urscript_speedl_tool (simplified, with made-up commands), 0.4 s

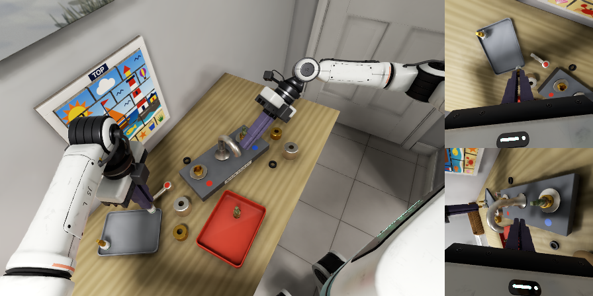R 34 574 430, -63 63 -46, 59 77 24, 3. L -223 547 244, 0 100 -1, 13 1 99, 6. Base. Camera 660, -5 81 59, 100 6 0

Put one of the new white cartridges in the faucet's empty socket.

right: speedl(in_tool([0.000, 0.000, 0.000, 0.00, 0.00, 0.00]), a=5)
right: rq_move(242)
left: speedl(in_tool([-0.147, 0.201, -0.012, -0.01, 0.00, -1.22]), a=5)
left: rq_move(255)
set_base([0.000, 0.000, 0.000])
